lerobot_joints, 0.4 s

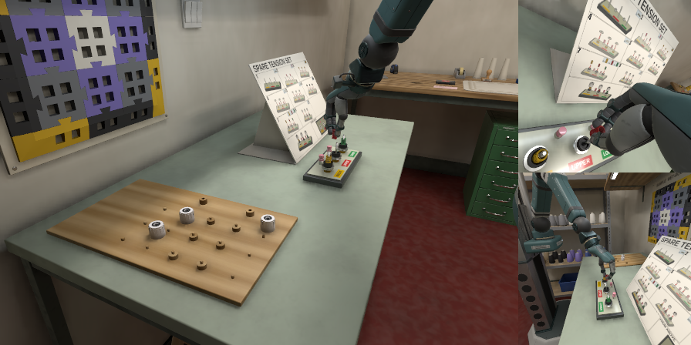R joints 53 37 108 -1 0, 424 -455 110, 0 0 -100, 61 -80 0, 5, tips 15 36 124, 24 56 125, 7 56 125. Torso joints 655. Base. Camera 316 395 375, 32 -85 -42, -93 -36 0
{"j1.pos": 52.8, "j2.pos": 37.1, "j3.pos": 107.6, "j4.pos": -1.5, "j5.pos": -0.1, "grip.pos": 6, "thumb_x.pos": 15.4, "thumb_y.pos": 35.5, "thumb_z.pos": 124.0, "index_x.pos": 24.2, "index_y.pos": 56.1, "index_z.pos": 125.2, "middle_x.pos": 6.9, "middle_y.pos": 55.9, "middle_z.pos": 125.3, "t1.pos": 654.9, "forward.pos": 0.0, "left.pos": 0.0, "turn_left.pos": 0.0}

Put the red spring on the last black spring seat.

{"j1.pos": 53.7, "j2.pos": 37.4, "j3.pos": 107.2, "j4.pos": -1.4, "j5.pos": -0.2, "grip.pos": 0, "thumb_x.pos": 16.3, "thumb_y.pos": 41.2, "thumb_z.pos": 122.9, "index_x.pos": 23.2, "index_y.pos": 53.4, "index_z.pos": 124.8, "middle_x.pos": 6.5, "middle_y.pos": 53.4, "middle_z.pos": 124.8, "t1.pos": 654.9, "forward.pos": -0.1, "left.pos": 0.0, "turn_left.pos": 0.0}
